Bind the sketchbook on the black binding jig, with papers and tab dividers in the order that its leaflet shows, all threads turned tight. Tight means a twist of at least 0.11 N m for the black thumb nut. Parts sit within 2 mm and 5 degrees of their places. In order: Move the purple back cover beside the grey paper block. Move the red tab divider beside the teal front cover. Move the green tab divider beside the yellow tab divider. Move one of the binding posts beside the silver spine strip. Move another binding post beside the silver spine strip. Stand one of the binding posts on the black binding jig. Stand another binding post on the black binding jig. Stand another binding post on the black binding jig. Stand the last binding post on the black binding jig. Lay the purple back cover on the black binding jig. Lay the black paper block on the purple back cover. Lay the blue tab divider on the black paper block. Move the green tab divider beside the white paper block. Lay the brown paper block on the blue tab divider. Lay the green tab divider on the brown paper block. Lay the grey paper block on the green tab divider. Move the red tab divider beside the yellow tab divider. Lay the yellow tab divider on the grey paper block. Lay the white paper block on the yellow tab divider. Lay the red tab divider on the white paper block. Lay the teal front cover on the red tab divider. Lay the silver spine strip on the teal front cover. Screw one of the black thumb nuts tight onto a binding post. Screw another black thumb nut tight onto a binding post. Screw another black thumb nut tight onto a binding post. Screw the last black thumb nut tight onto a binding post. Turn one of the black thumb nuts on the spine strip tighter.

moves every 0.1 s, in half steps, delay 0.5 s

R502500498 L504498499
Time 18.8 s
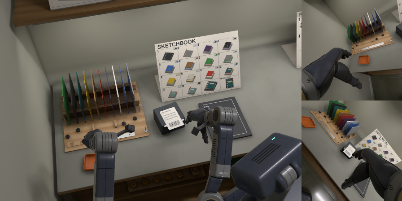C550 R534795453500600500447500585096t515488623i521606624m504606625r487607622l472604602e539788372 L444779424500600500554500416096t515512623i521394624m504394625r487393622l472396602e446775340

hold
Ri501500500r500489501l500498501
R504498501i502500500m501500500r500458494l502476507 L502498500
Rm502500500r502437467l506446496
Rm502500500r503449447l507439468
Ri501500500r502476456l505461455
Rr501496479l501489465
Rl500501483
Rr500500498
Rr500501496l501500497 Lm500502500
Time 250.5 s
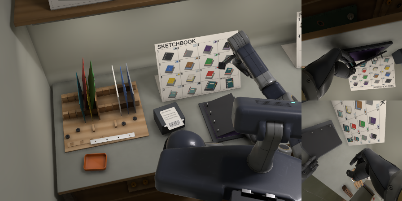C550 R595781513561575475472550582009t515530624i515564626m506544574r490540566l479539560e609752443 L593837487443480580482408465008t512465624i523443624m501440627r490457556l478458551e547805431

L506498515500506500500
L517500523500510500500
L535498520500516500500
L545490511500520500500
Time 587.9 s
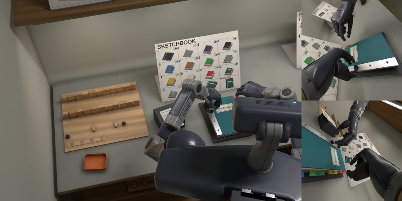C550 R595829523470583547415454525009t515530624i515564626m506544574r490540566l479539560e634801419 L559835511500600500414500450026t515473624i524433626m506432625r490459566l479461559e495805438

hold
hold
hold
hold
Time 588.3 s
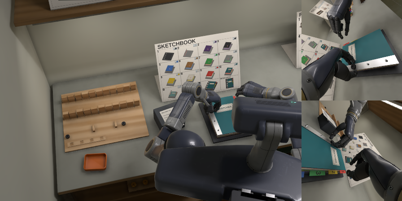C550 R595829523470583547415454525009t515530624i515564626m506544574r490540566l479539560e634801419 L559838511500600500414500450026t515473624i524433626m506432625r490459566l479461559e495806437

hold
L500498498500502500500t500495500i500506500m500504500
hold
L500498498500504500500t500495500i500506500m500504500
L500498498500508500500t500496500i500504500m500504500
L500498498500512500500m500504500
L500498498500520500500t500492498i499505498m500503499r500500499l500500499
L498498498500546502500t501486495i498508497m500505497r500500497l500500497
L498500498500574502500t501484494i498508497m500505497
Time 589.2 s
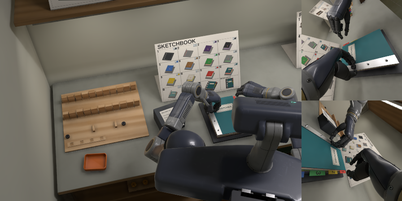C550 R595829523470583547415454525009t515530624i515564626m506544574r490540566l479539560e634801419 L559838511500600500413500451018t515469624i524438626m506436625r490459566l479461559e495806437

L500498500500586500500t500486495i498509497m500506498r500500497
L500496500500580498500i499510497r500500497l501499498
L500496498500550498500t496487496i499511497l501499498
Lt494486495r500500497l501499498
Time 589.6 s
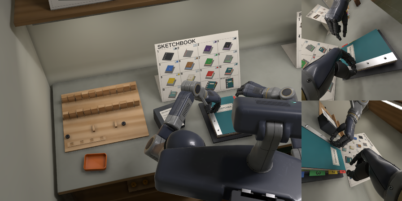C550 R595829523470583547415454525009t515530624i515564626m506544574r490540566l479539560e634801419 L559838511500600500407500464013t516467624i524440626m506439625r490459565l479460559e495802441

Lt494485495m500505498l500500498
Lt493485495r500499497l500500498
Lt495489496i498507497m500504498
Lt498496499i499503499m500501499r500500501l500500501
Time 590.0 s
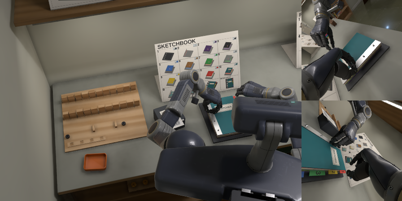C550 R595829523470583547415455525009t515530624i515564626m506544574r490540566l479539560e634801419 L559838511500600500402500521010t520465624i524440626m506440624r490459561l479460556e501792452

Lt500501500i500499500m500499500
Lt500502500i500498500m500498500
Lt499504500i500497500m500497500
Li500497500m500497500
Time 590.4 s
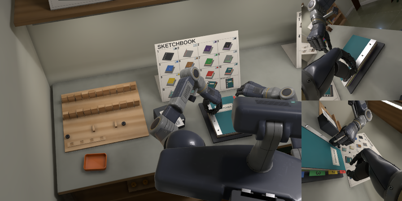C550 R595829523470583547415455525009t515530624i515564626m506544574r490540566l479539560e634801419 L559838511500600500403500524010t520465624i525441626m505440625r490459558l479459553e501792452

Lt500503500m500497500
Lt498501500i500497500m501499500r500500502l501500501
Lt497502500m501499500l500500502
Lt496502500l500500503
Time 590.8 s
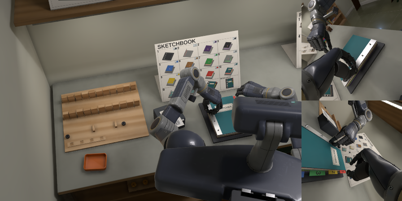C550 R595829523470583547415454525009t515530624i515564626m506544574r490540566l479539560e634801419 L559838511500600500403500524014t521467624i525438626m505438625r490459560l478460554e501792453

Lr500500502l500500502
Li499500500m500499501r500500502l500500502
Lt499500501r500500502
Lt499500500r500500502
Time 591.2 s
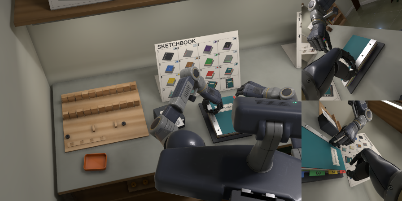C550 R595829523470583547415454525009t515530624i515564626m506544574r490540566l479539560e634801419 L559838511500600500403500524021t519470624i525434626m506435625r490459561l479460555e501792453

Lt499500500r500500502l500501501
hold
Lr500500502
L500496498t500503500i500497500m500497500l501500501
L500486498l501500501
L501470496
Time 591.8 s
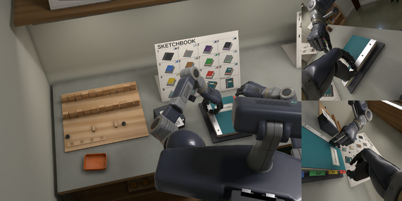C550 R595829523470583547415454525009t515530624i515564626m506544574r490540566l479539560e634801419 L559838511500600500403500524023t515472624i524434626m506434626r490459565l478460559e501792453

L501448496e492480513
L494434497
L468444495500488500500
L438462492500476500500
L418480491500470500500
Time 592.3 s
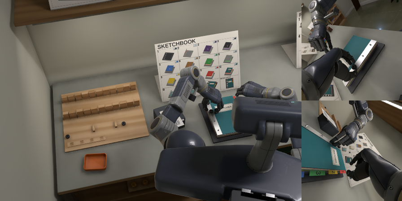C550 R595829523470583547415454525009t515530624i515564626m506544574r490540566l479539560e634801419 L559835511500600500403500524029t515475624i524431626m506431626r490459567l479461560e500791453

L410490492500466500500
L408494492500464500500
L408496492500464500500e454518456
L408496492500466500500
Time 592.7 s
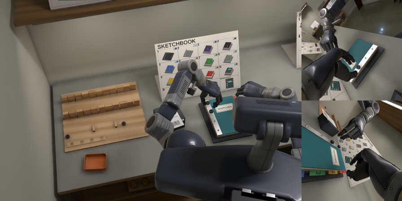C550 R595829523469583547415454525009t515530624i515564626m506544574r490540566l479539560e634801419 L552824511500600501401500515029t515475624i524431626m506431626r490459567l479461560e494790451

L408498492500466502500
L410498492498464502500
L410500492500464500500
L408502492500466500500
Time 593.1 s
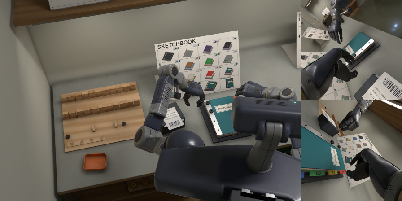C550 R595829523470583547415454525009t515530624i515564626m506544574r490540566l479539560e634801419 L532822509500600501401500488029t515475624i524431626m506431626r490459567l479461560e483796441

L408502492500466500500
L410502492500464500500e479504466
L410504492500464502500
L410508492500466502500
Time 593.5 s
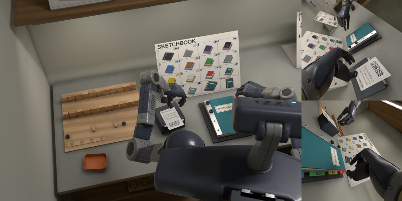C550 R595829523470583547415455525009t515530624i515564626m506544574r490540566l479539560e634801419 L511822508500600501408500462029t515475624i524431626m506431626r490459567l479461560e477800431

L410508492500466500500
L408508492500464500500
L410508492500464502500
L410508492502464502500
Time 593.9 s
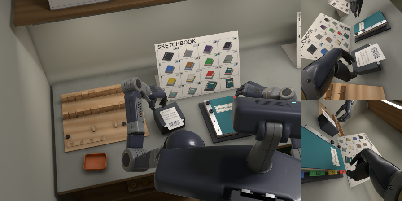C550 R595829523470583547415455525009t515530624i515564626m506544574r490540566l479539560e634801419 L491823507500600500421500438029t515475624i524431626m506431626r490459567l479461560e472802423

L412510492502466500500e486494484
L430524493500474500500e490498486
L454538495500482502500
L478540497
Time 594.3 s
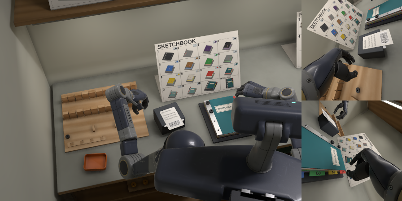C550 R595829523470583547415455525009t515530624i515564626m506544574r490540566l479539560e634801419 L470825506500600500441500419029t515475624i524431626m506431626r490459567l479461560e470803418

L494532497
L502518498
L504504499500498500500
hold
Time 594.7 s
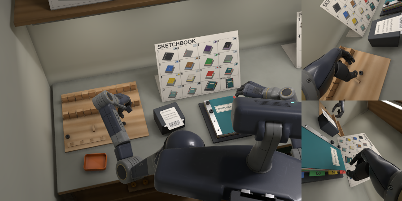C550 R595829523470583547415455525009t515530624i515564626m506544574r490540566l479539560e634801419 L455831505500600500459500409029t515475624i524431626m506431626r490459567l479461560e469803415

hold
hold
L501512496
L501526494
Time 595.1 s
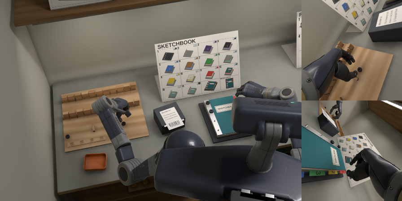C550 R595829523470583547415455525009t515530624i515564626m506544574r490540566l479539560e634801419 L454836505500600500460500408029t515475624i524431626m506431626r490459567l479461560e470804414

L501534496
L501538496
L503536496
L502528498
L500514498
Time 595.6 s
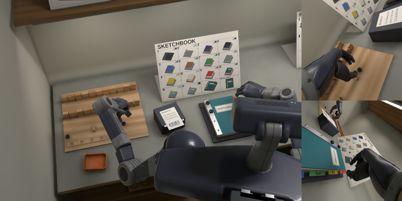C550 R595829523470583547415455525009t515530624i515564626m506544574r490540566l479539560e634801419 L454838504500600500460500408029t515475624i524431626m506431626r490459567l479461560e471805414

L500502498
hold
hold
Lt500495500i500507500m500506500
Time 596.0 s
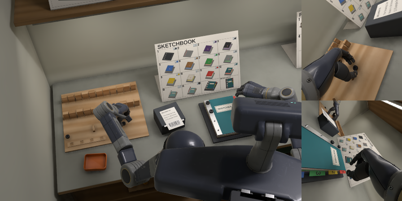C550 R595829523470583547415455525009t515530624i515564626m506544574r490540566l479539560e634801419 L454846504500600500460500408029t515475624i524431626m506431626r490459567l479461560e473807413

hold
Lt500495500i500507500m500506500
Lt500496500i500505499m500505499
Lt500496500
Lt500498500m500503500
Lt500496499i500503500m500501500r500500499l500500499
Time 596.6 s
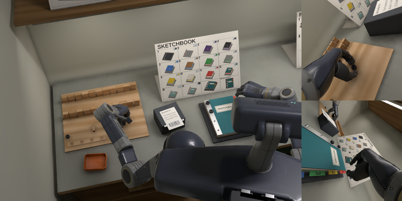C550 R595829523470583547415455525009t515530624i515564626m506544574r490540566l479539560e634801419 L454847504500600500460500408024t515473624i524434626m506434626r490459567l479461560e473807413

Lt501492498i499504499m500503499r500500497l500500497
Lt501490497i499505499m500504498
Lt501489497i499507498m500506498r500500497
Lm500506498r500500497l501499498
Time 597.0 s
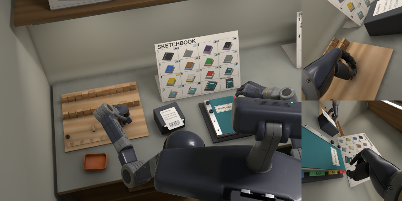C550 R595829523470583547415455525009t515530624i515564626m506544574r490540566l479539560e634801419 L454847504500600500460500408015t515469625i524440625m506439625r490459567l479461560e473807413

Ll501499498
Lr500500497l501499498
Lt501491497r500500497l500500498
Li499505498m499504498l500500498
